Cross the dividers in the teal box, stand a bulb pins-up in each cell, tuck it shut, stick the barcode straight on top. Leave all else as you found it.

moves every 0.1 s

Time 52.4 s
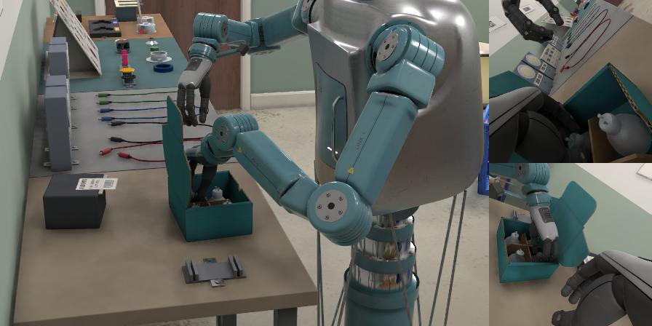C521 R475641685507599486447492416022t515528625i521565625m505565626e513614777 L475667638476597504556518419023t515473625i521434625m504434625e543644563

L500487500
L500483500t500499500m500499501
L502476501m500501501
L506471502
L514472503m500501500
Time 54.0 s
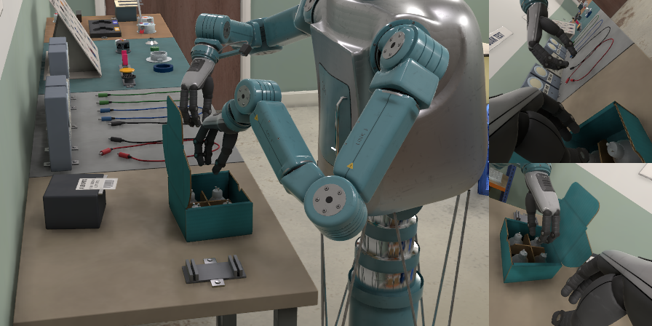C521 R478642685508599486448492415022t515528625i521565625m505565626e515614777 L487651640476597504557517420022t516472625i521434625m504435626e543641563

B456496514
B450495516
B451495516
B460497513
B474498508
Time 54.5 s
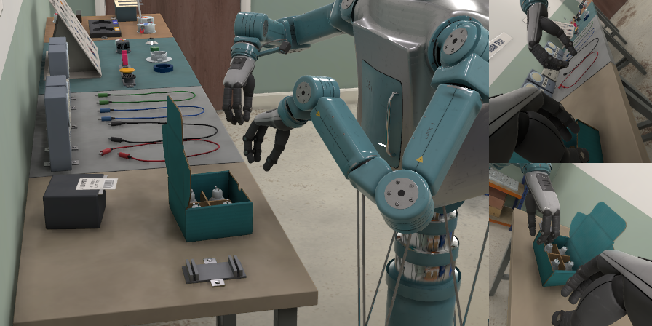C521 R502641688508599486453491412022t515528625i521565625m505565626e532614781 L513650643475597502561518423022t516472625i521434625m504435626e572641569

hold
hold
hold
hold
hold
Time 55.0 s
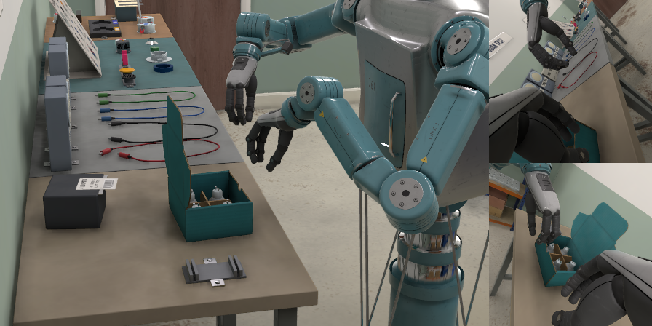C521 R502641688508599486453492412022t515528625i521565625m505565626e533614782 L513650643475597502562518423022t516472625i521434625m504435626e574641569

hold
Rt500502500m500499500 L499500500t500499500m500501500
R500500497499502499500t500502499 L498497499501498500500t500497499i500501500
R499500492498504499500t500506498i500497499m500498499 L495493497503496499500t500493498i500503499m500503499
R498503485497507498500t500502500i500498500m500497500 L490486495505493498500t499500500i500501500m500501500
